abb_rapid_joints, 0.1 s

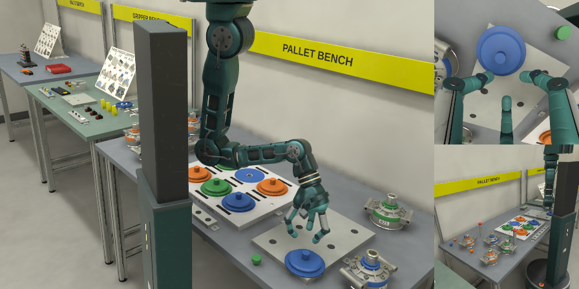R joints 48 -14 123 -19 -74 -151, 240 -226 78, 0 1 -100, -23 97 0, 50, tips 0 -33 152, 29 17 152, -29 17 152. Torso joints 832. Base. Camera -353 -978 764, 35 84 -41, 93 -37 2
MoveAbsJ [47.9,-13.6,122.6,-18.6,-73.7,-151.4], vmax, fine, tool0;
g_MoveTo 49.6;
Set_thumb [0.0,-32.8,152.2];
Set_index [28.9,16.7,152.0];
Set_middle [-28.7,16.6,152.1];
Set_torso [832.0];
Set_base [0.0,0.0,0.0];

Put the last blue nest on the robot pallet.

MoveAbsJ [53.0,-11.6,120.0,-18.7,-72.6,-152.3], vmax, fine, tool0;
g_MoveTo 50.0;
Set_thumb [0.0,-33.3,152.1];
Set_index [29.6,17.0,151.8];
Set_middle [-28.1,16.3,152.2];
Set_base [-0.1,0.0,0.0];
